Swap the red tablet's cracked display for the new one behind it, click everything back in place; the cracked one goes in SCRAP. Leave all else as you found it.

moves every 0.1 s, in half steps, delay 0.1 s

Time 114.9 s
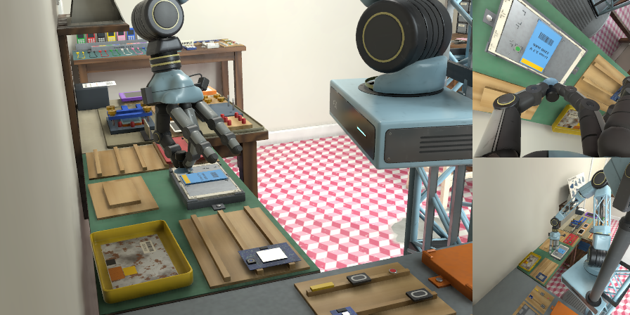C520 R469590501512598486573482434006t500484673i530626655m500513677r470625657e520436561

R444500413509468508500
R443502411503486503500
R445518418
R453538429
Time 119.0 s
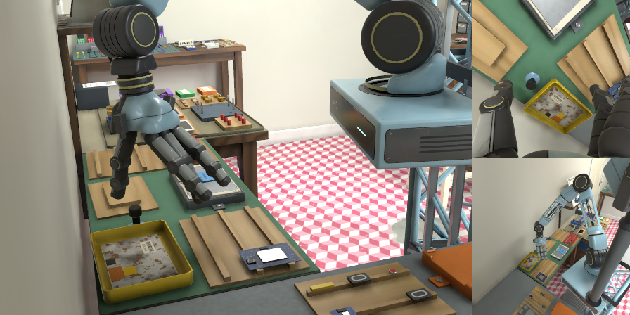C520 R461593470510599495588489454153t500410677i530625657m500590679r470622659e500442540

R504500499t500500499m500499499r500503497
R518500490t500504499m500495499
R533498479501498502500t500508500m500492500
R549496468501490502500t500510500m500490500r500503497
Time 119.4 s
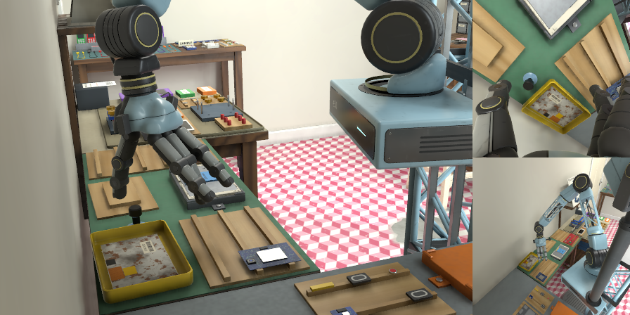C520 R463593468510599495588489454153t500411676i530625657m500586678r470622660e500441540

R558496463501480502500t500511500m500490500
R563498460501472504500t500509500m500489500
R563498460499468504500t500507499m500490499
R565498459499468504500t500506499m500489499
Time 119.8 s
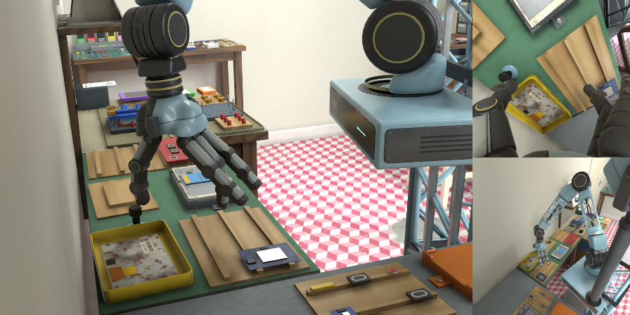C520 R475592461508600497594492468128t500423677i530625657m500573678r470621660e503437533

R563498460499468504500t500506500m500489500
R562496458501468504500t500507500m500489500
R562496458501468504500t500508500m500489501
R563498462501468502500t500509500m500488500
